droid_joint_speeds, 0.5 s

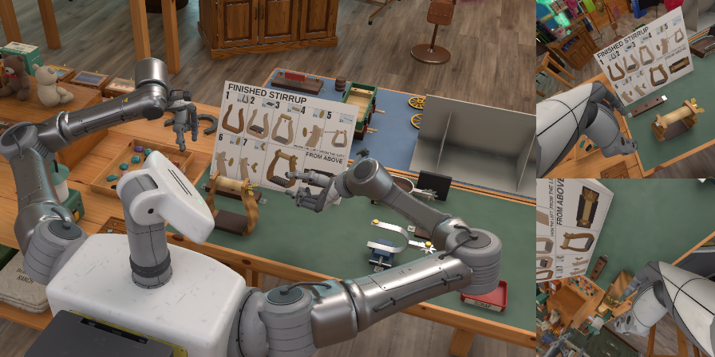R joints 73 68 -81 98 -38 40 -77, 613 -78 211, 3 100 0, 10 0 -99, 31, tips 13 18 134, 16 84 135, 7 48 80, -11 44 72. L joints 66 63 -38 119 77 -94 71, 619 213 265, -19 -18 -97, -98 -3 20, 32, tips 13 -19 134, 16 -87 135, 7 -47 79, -11 -43 71. Torso joints 724. Base. Camera -523 -393 1183, 74 24 -63, 34 -94 3

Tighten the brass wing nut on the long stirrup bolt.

[0.00, 0.01, 0.00, 0.00, -0.01, 0.00, -0.01, 0.70, 0.000, 0.000, 0.000, 0.000, 0.000, 0.000, 0.000, 0.000, 0.000, 0.000, 0.000, 0.000, 0.01, 0.01, 0.01, 0.00, 0.01, -0.01, 0.00, 0.70, 0.000, 0.000, 0.000, 0.000, 0.006, 0.000, -0.001, 0.000, 0.002, 0.000, 0.000, 0.000, 0.000, 0.000, 0.000, 0.000]
